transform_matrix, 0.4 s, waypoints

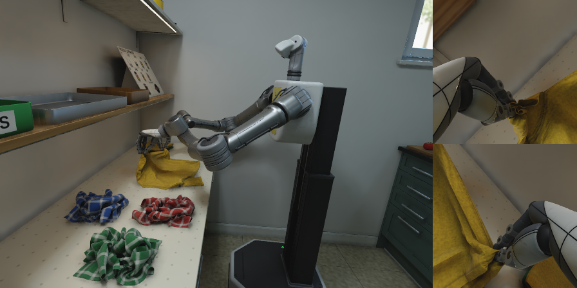R 744 -196 876, 10 2 -99, 91 41 10, 0, tips 17 42 135, 26 54 136, 5 52 136, -11 52 131. L 748 113 950, 38 1 -93, -91 20 -37, 0, tips 17 -42 135, 26 -55 136, 9 -56 136, -11 -52 132. Base. Camera 329 1206 1313, 6 -96 -26, -99 -8 7
right matrix: -0.406 0.909 0.098 0.744 0.914 0.405 0.024 -0.196 -0.018 0.099 -0.995 0.876; gripper: 0.000; thumb: 0.017 0.042 0.135; index: 0.026 0.054 0.136; middle: 0.005 0.052 0.136; ring: -0.011 0.052 0.131
left matrix: -0.178 -0.909 0.376 0.748 -0.980 0.197 0.012 0.113 -0.085 -0.367 -0.926 0.950; gripper: 0.000; thumb: 0.017 -0.042 0.135; index: 0.026 -0.055 0.136; middle: 0.009 -0.056 0.136; ring: -0.011 -0.052 0.132
base: 0.000 0.000 0.000

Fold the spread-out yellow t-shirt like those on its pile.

right matrix: -0.383 0.920 0.086 0.731 0.924 0.383 0.021 -0.199 -0.014 0.087 -0.996 0.874; thumb: 0.023 0.082 0.114; index: 0.018 0.031 0.123; middle: 0.005 0.039 0.129
left matrix: -0.169 -0.916 0.365 0.723 -0.982 0.189 0.020 0.109 -0.087 -0.355 -0.931 0.944; thumb: 0.023 -0.085 0.113; index: 0.019 -0.031 0.125; middle: 0.006 -0.044 0.130
